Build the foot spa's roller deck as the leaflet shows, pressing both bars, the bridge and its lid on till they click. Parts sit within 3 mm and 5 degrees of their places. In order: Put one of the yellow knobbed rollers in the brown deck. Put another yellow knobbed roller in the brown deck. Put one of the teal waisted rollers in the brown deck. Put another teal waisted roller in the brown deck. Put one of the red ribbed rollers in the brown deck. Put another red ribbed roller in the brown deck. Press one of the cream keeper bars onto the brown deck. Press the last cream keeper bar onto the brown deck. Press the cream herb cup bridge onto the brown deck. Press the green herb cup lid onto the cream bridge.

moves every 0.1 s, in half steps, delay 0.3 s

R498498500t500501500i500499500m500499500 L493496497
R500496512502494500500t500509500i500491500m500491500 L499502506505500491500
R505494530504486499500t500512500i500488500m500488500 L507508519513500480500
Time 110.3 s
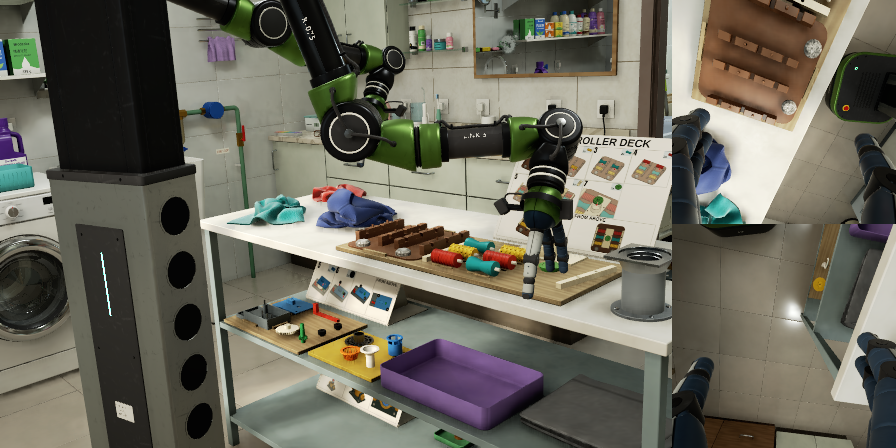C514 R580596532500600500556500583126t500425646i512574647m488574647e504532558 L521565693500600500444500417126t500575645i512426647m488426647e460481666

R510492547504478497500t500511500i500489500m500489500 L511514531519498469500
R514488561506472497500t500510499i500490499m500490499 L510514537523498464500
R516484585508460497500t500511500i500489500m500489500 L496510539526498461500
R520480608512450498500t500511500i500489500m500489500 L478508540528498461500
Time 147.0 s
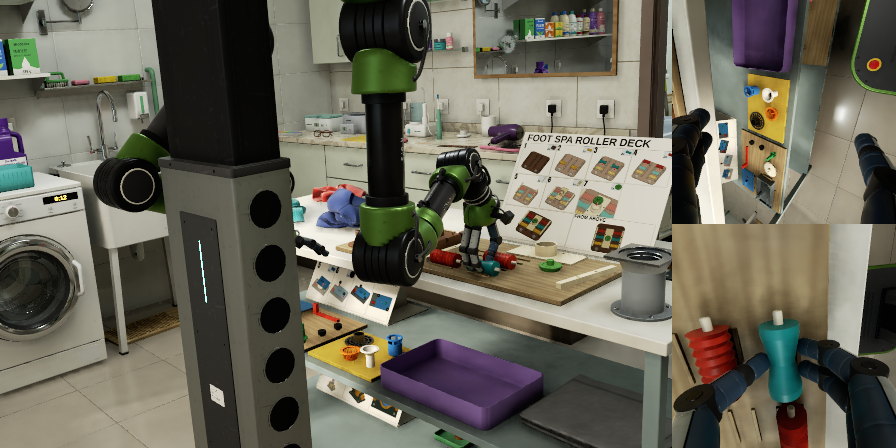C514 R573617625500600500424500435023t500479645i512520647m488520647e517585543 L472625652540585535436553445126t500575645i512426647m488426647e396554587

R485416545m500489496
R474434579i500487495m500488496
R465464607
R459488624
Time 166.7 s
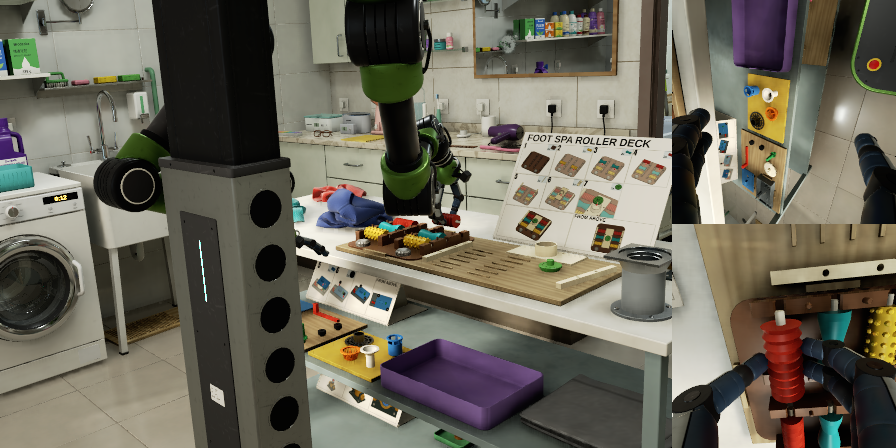C514 R564607695500600500424500435028t500478645i512523646m488523646e532569600 L472625652540585534436553445126t500575645i512426647m488426647e396554587

R500530498
R500524498
R500518498
hold
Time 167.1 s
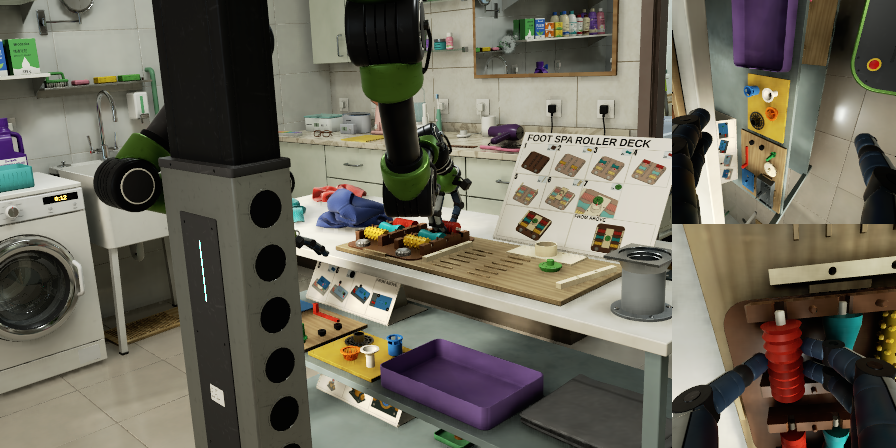C514 R564612695500600500424500435028t500478645i512523646m488523646e532570600 L472625652540585534436553445126t500575645i512426647m488426647e396554587

hold
hold
hold
Rt500507498i500493498m500493498
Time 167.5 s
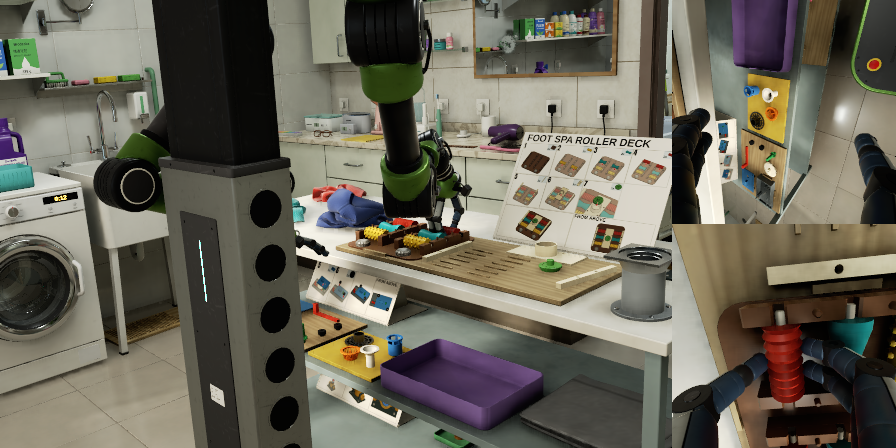C514 R564616695500600500424500435028t500478645i512523646m488523646e532570599 L472625652540585534436553445126t500575645i512426647m488426647e396554587

Rt500501500i500499500m500499500
R500496498t500499500i500502500m500502500
R500492498t500498500i500503500m500503500
R499472496t500498500i500503500m500503500
R503450493498500502500
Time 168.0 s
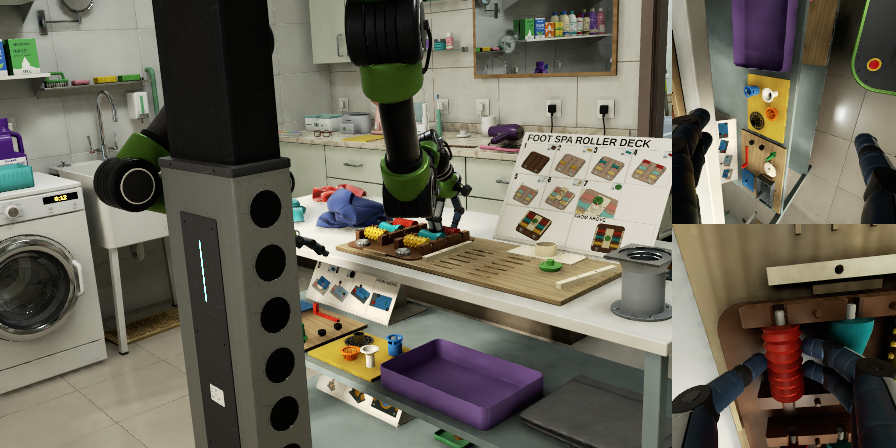C514 R564615695500600500424500435030t500476645i512524647m488524646e532570599 L472625652540585534436553445126t500575645i512426647m488426647e396554587

R517442477491500509500t500498500m500501500
R532448458484500517500t500498500
R545468442480500524500t500498500
R549484437478500526500t500498500
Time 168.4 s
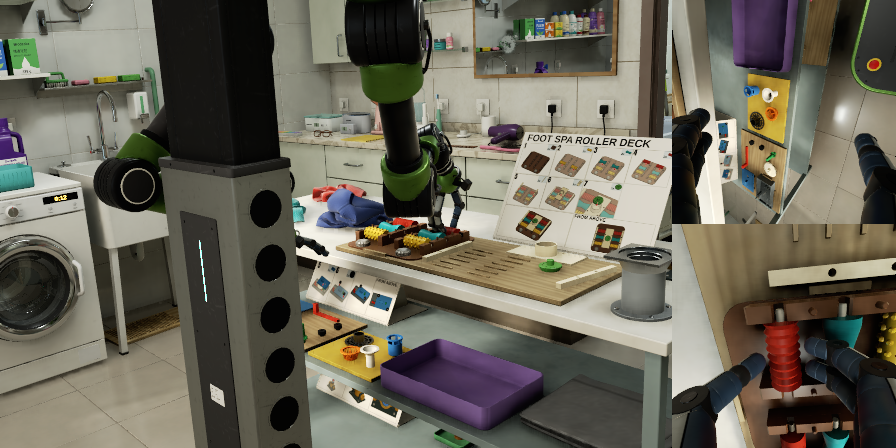C514 R564611694499600500424500435035t500474645i512527647m488527646e532570599 L472625652540585534436553445126t500575645i512426647m488426647e396554587

R543496442481500523500
R535498454485498519500
R520498470
hold
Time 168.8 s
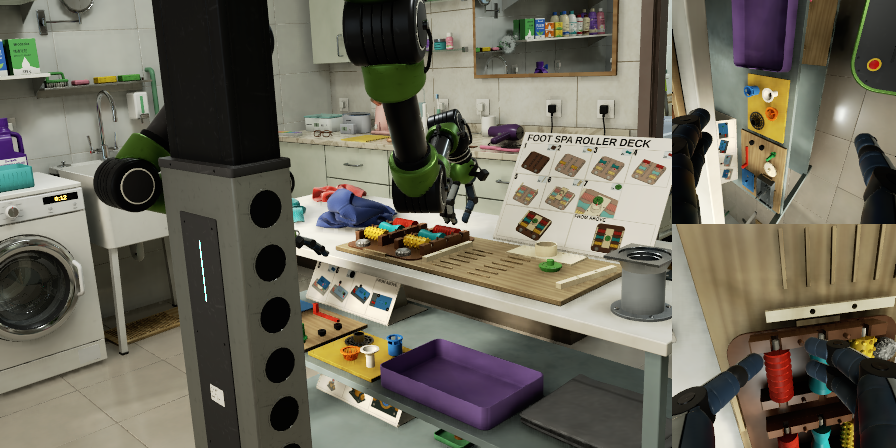C514 R570605686488599490425485436037t500472645i512527647m488527646e538568601 L472625652540585534436553445126t500575645i512426647m488426647e396554587

R501498494498500500500
hold
R500500498
R500502498
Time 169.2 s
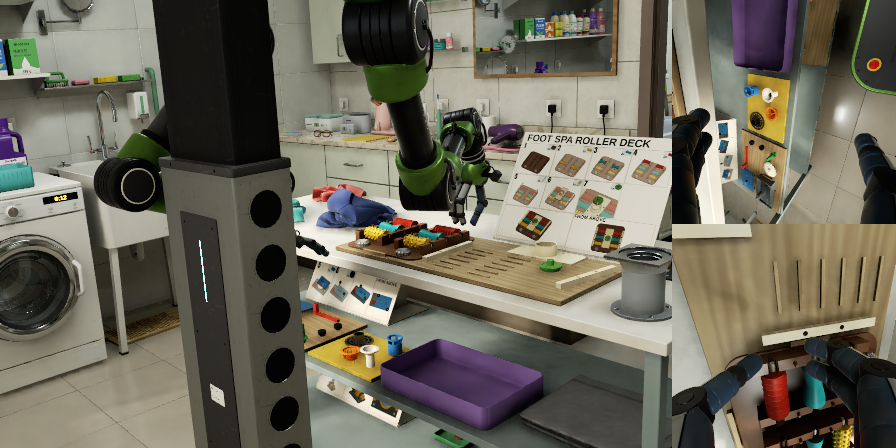C514 R575605680480597484427475436038t500472645i512527647m488527646e542567600 L472625652540585534436553445126t500575645i512426647m488426647e396554587

R500518498
R500538498
R499552496
R500554498
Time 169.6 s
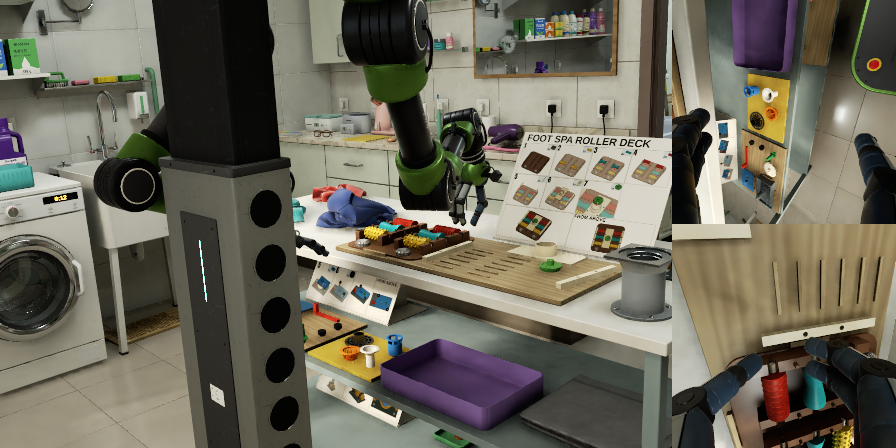C514 R575606680481597483427474437038t500472645i512527647m488527646e542567601 L472625652540585534436553445126t500575645i512426647m488426647e396554587

R500544498
R498534498
R495518495
R493508493
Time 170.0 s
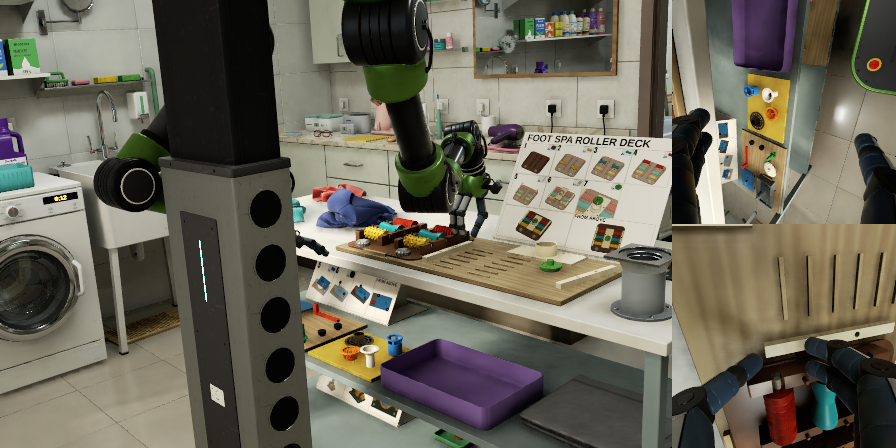C514 R575614680480597483427474437038t500471645i512527647m488527646e541568599 L472625652540585534436553445126t500575645i512426647m488426647e396554587

R488500488
R481500481
R469500473
R462500466
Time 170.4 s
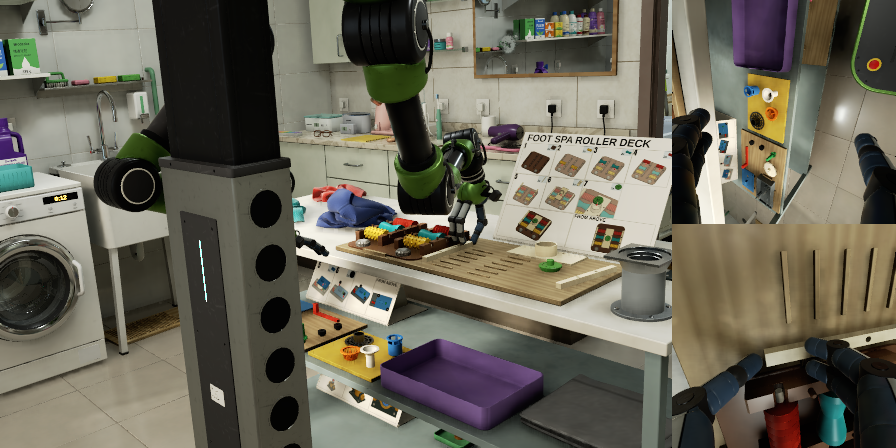C514 R574617680481597483427474437038t500471645i512527647m488527646e541569598 L472625652540585534436553445126t500575645i512426647m488426647e396554587

R455498461
R453498457
R453498459t500500501
R457500460
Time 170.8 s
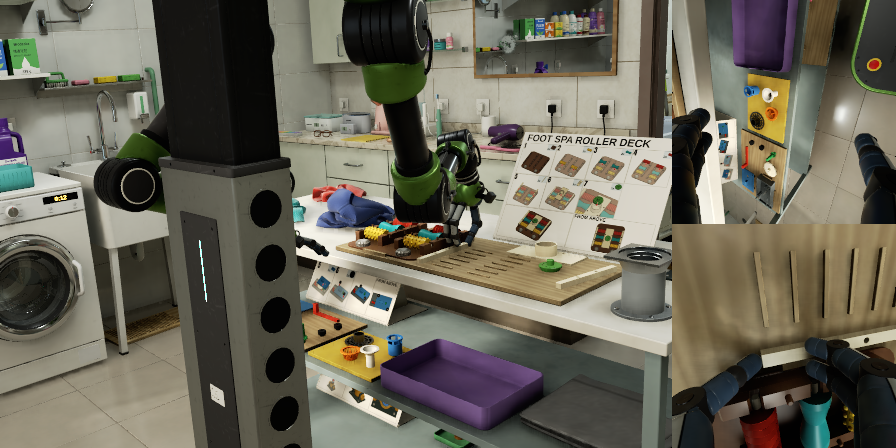C514 R569617676481597484427475437038t500471645i512527647m488527646e538572594 L472625652540585534436553445126t500575645i512426647m488426647e396554587

R460500466
R465500469t500501500
R470500475
R476500478t500501499
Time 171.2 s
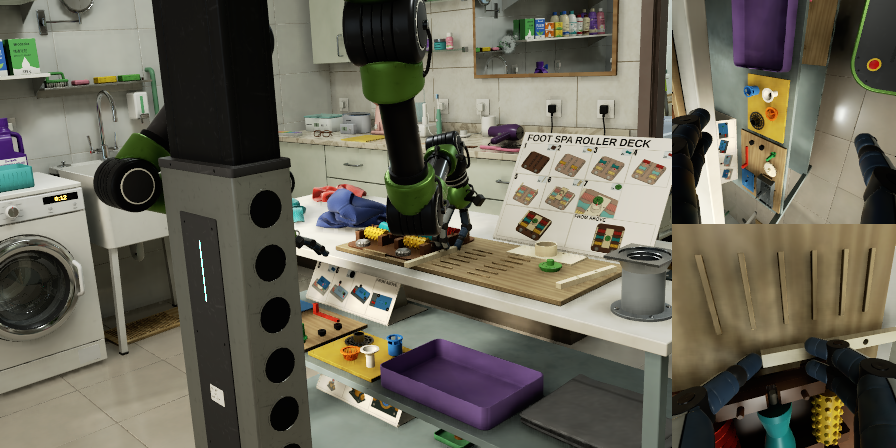C514 R562617669481597484427475437039t500471646i512527647m488527646e534576587 L472625652540585534436553445126t500575645i512426647m488426647e396554587

hold
hold
R502490500
R505482503
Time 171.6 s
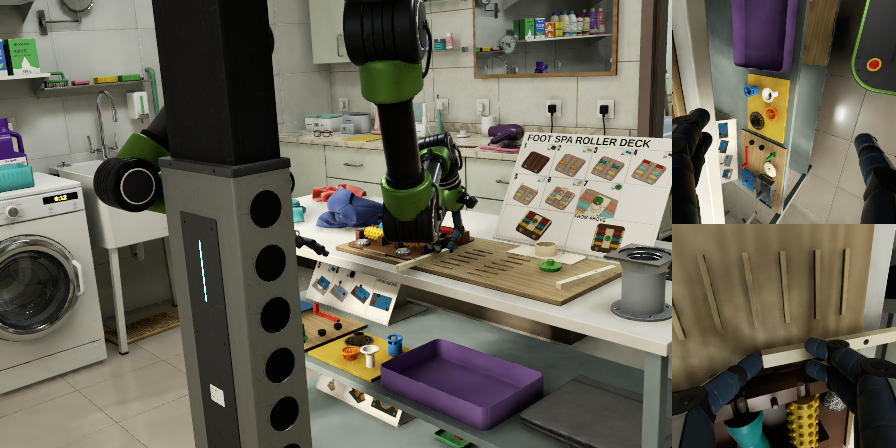C514 R557617665481597483427475437038t500472645i512527647m488527646e531579583 L472625652540585534436553445126t500575645i512426647m488426647e396554587

R505482503
hold
hold
R500498498
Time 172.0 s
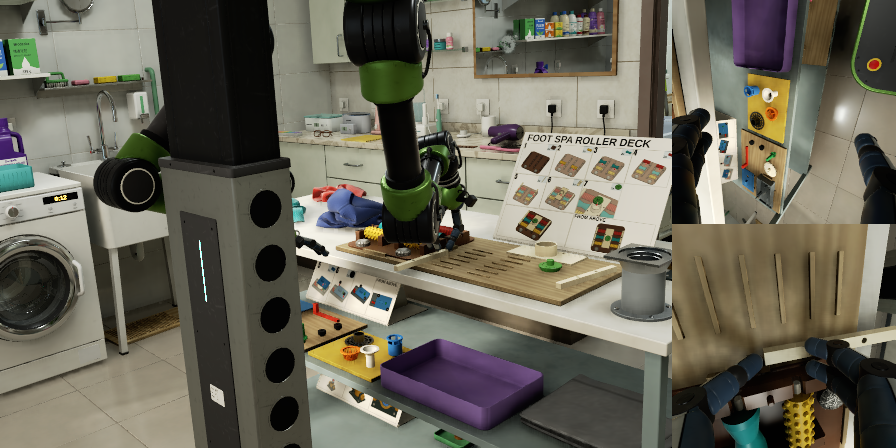C514 R557616665481597483427474437038t500472645i512527647m488527646e531579583 L472625652540585534436553445126t500575645i512426647m488426647e396554587

hold
R500494498t500503500i500496500m500496500
R502474498t500504500i500495500
R505452495500504500500i500495500m500496500
R523444480500516498500t500504500i500495500m500496500
R545452462499532494500t500504500i500496500m500496500
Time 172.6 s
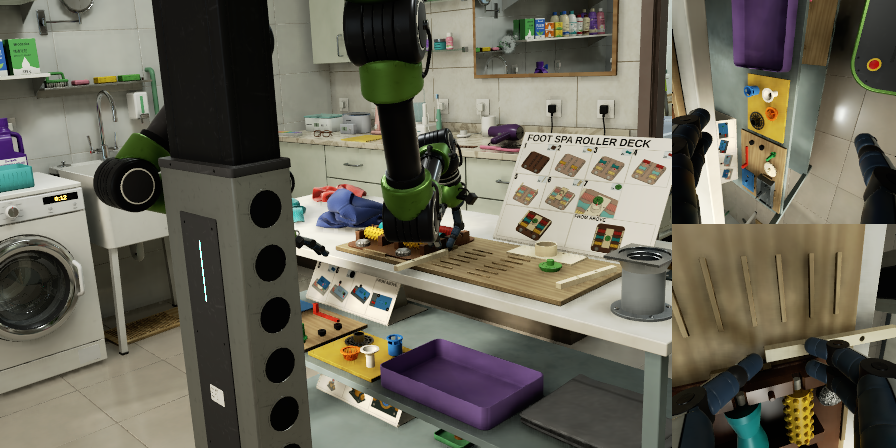C514 R557615665481597483427474437037t500472645i512526647m488526646e531578583 L472625652540585534436553445126t500575645i512426647m488426647e396554587

R571472440499550492500t500501500i500499500m500499500
R591488424496564490500t500503499i500497499m500497499
R604498414496572488500t500502500i500499500m500498500
R607502412496574487500t500504499i500496499m500497499
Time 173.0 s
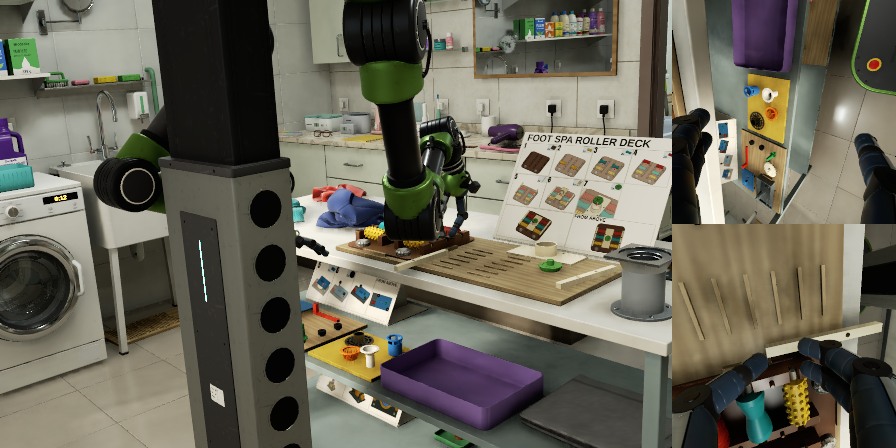C514 R560607663480597485422475443026t500477645i512520647m488521646e532578584 L472625652540585534436553445126t500575645i512426647m488426647e396554587

R607502412498574486500t500509497i500492498m500493498
R605504412498574486500t500500501i500501501m500500501
R605504412496574487500i500503501
R605504412496574487500
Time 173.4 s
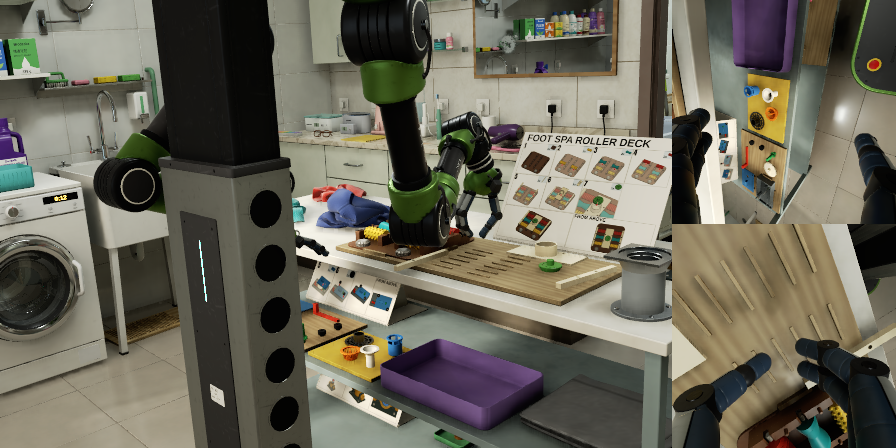C514 R575606651481598490406479472022t500480645i512519646m488519646e535579579 L472625652540585534436553445126t500575645i512426647m488426647e396554587

R607502412496574487500
R605502412496574487500t500499500
R605502412496574487500
R604504414496574487500
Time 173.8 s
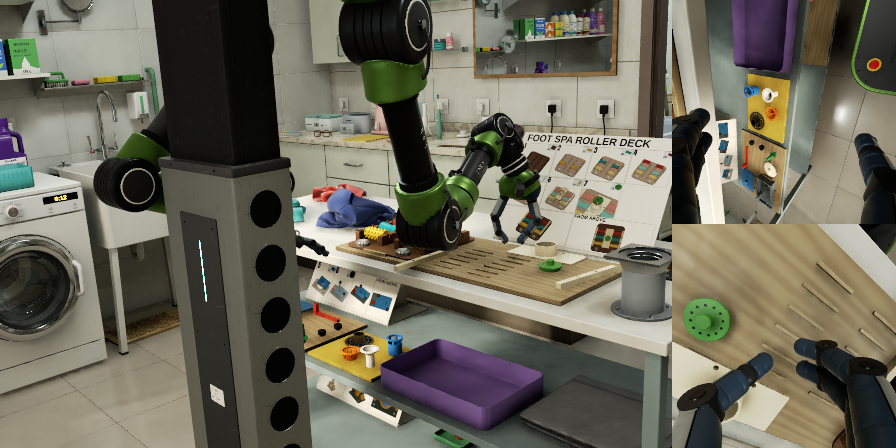C514 R595606635486599497403487521020t500481645i512518647m488518647e539580575 L472625652540585534436553445126t500575645i512426647m488426647e396554587

R597502422498568486500
R588502429498562488500
R571502440498550490500
R555500453497540492500
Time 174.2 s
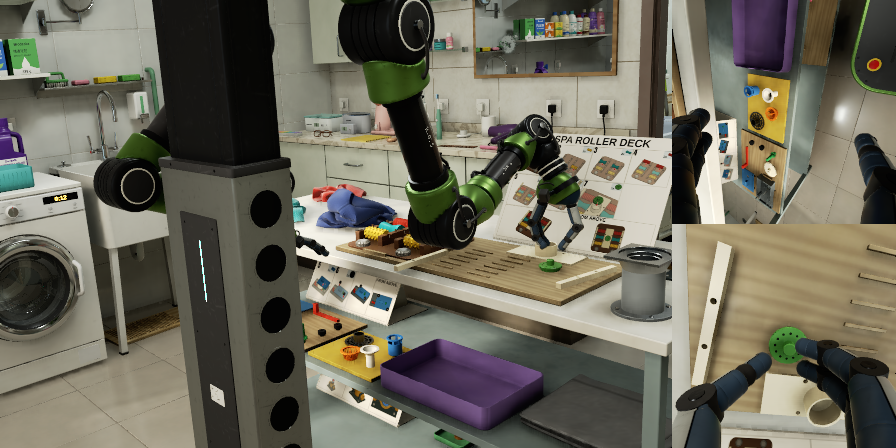C514 R614607620493600500421494560021t500480645i512519647m488518647e546579574 L472625652540585534436553445126t500575645i512426647m488426647e396554587

R532500471497524494500
hold
hold
R498498500500500500500
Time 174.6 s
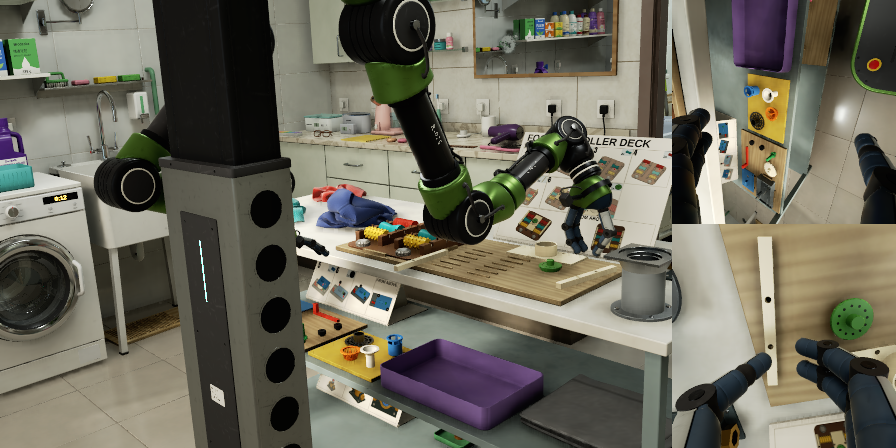C514 R627608610498600501444499583021t500480645i512519647m488518647e553576573 L472625652540585534436553445126t500575645i512426647m488426647e396554587

R498498500
R500502500
R500518500
R500536500
R498550500
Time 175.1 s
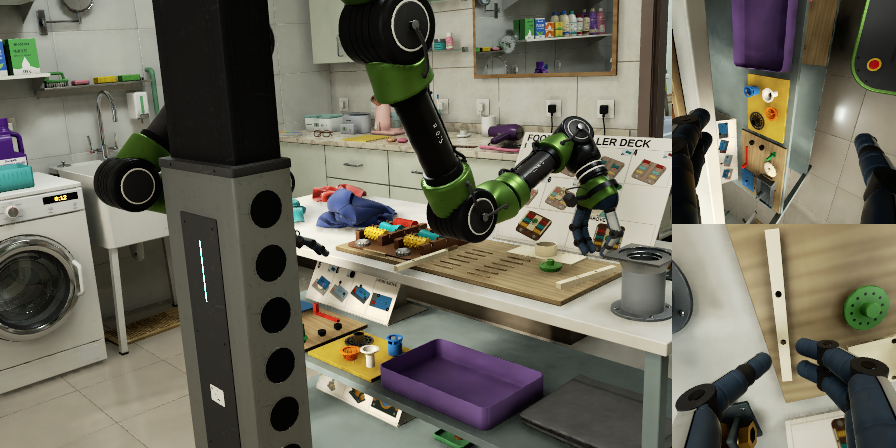C514 R629608608500600500448500585021t500480645i512519647m488518647e554576574 L472625652540585534436553445126t500575645i512426647m488426647e396554587

R498552500
R498544500
R498532498
R498518498
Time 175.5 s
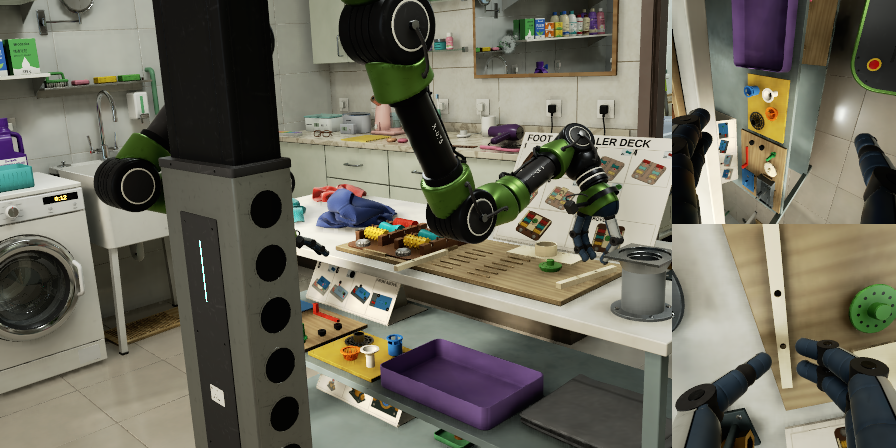C514 R629613608500600500448500585021t500480645i512519647m488518647e553576573 L472625652540585534436553445126t500575645i512426647m488426647e396554587

hold
hold
Rt500504500i500496500m500496500
R500502500i500495500m500495500
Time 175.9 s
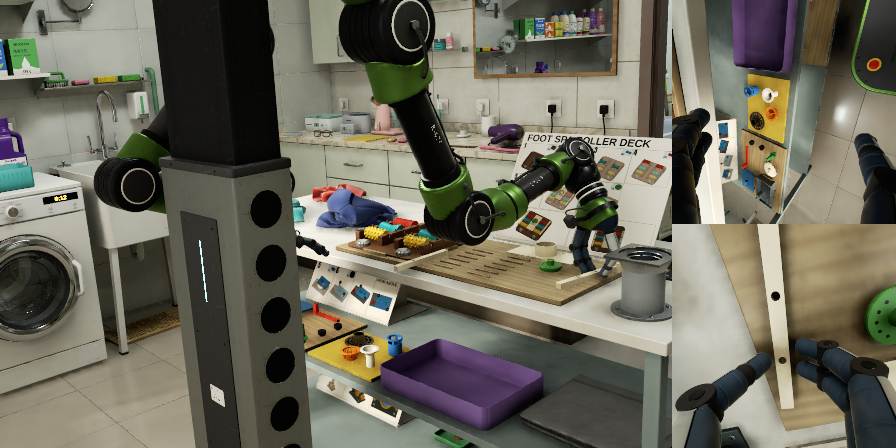C514 R629619608500600500448500585021t500480645i512519647m488518647e552577572 L472625652540585534436553445126t500575645i512426647m488426647e396554587

Rt500505500i500495500
R500504498t500505500i500495500m500494500
Rt500505500i500495500m500494500
Rt500501500i500498500m500494500
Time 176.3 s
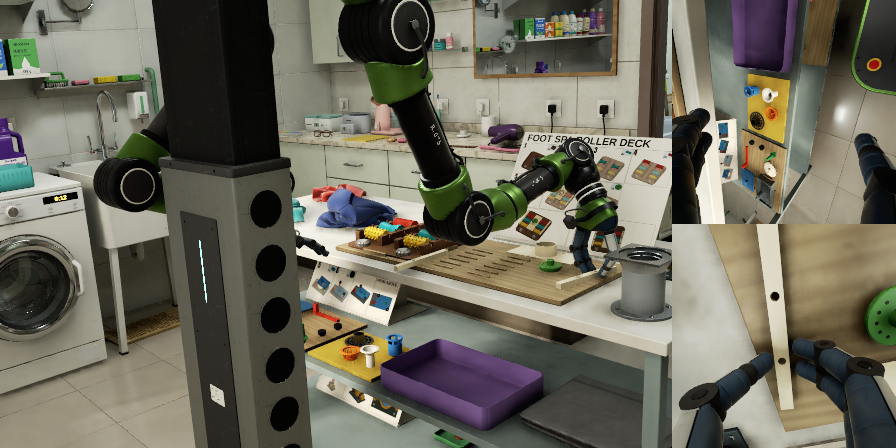C514 R629619608500600500448500585016t500483645i512515647m488517647e552577572 L472625652540585534436553445126t500575645i512426647m488426647e396554587

Rt500499500i500500499m500493499
R501500496i500500499m500492499
R501480496
R500454500m500492499
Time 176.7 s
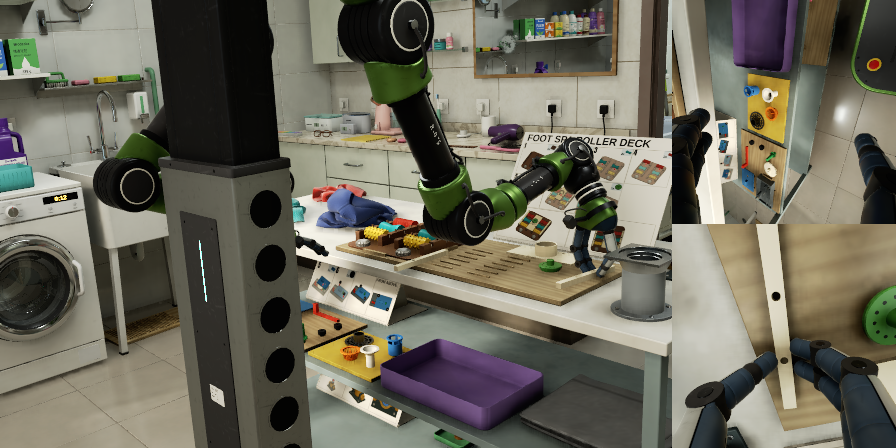C514 R629619609500600501448499585012t500486646i512513647m488516648e552577572 L472625652540585534436553445126t500575645i512426647m488426647e396554587

R490424514500498500500t500511496i500493498m500494497
R479412534500494500500t500520491i500486495m500488494
R460432565502486502500t500527486i500481492m500483491
R444462592503478504500t500524487i500482491m500481490
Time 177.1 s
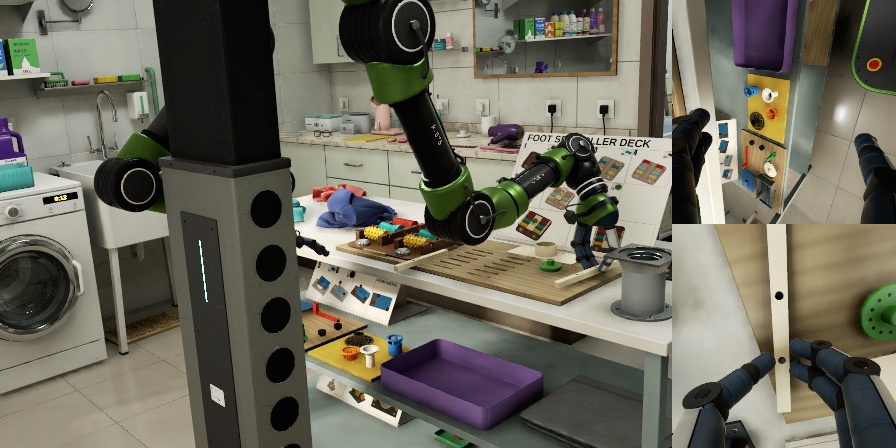C514 R629615608500600500448500585011t500484646i512513646m488510648e552577573 L472625652540585534436553445126t500575645i512426647m488426647e396554588

R433488612503472504500i500481491m500480490
R430496617503472504500t500522489m500479490
R428500619505476503500t500520490i500484493m500477488
R428498617505478503500
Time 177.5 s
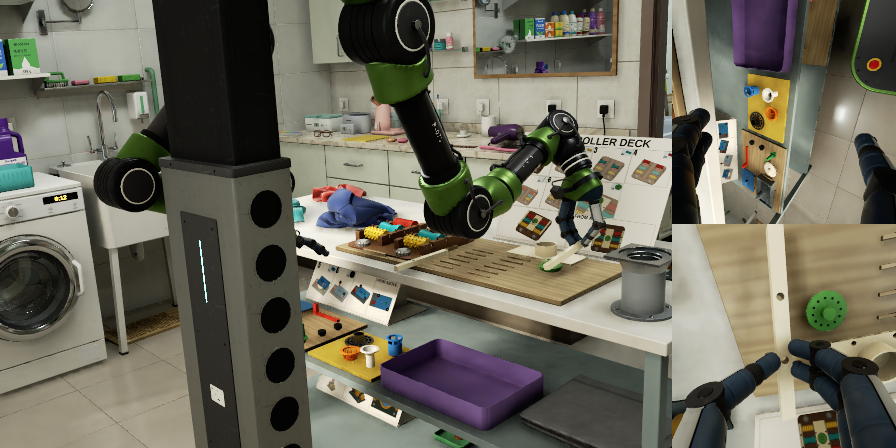C514 R623605620499600501441498580004t500490643i512510645m488512647e553575577 L472625652540585535436553445126t500575645i512426647m488426647e396554587

R430498619505480503500
R431498614505482503500
R436498608505486503500
R442498594
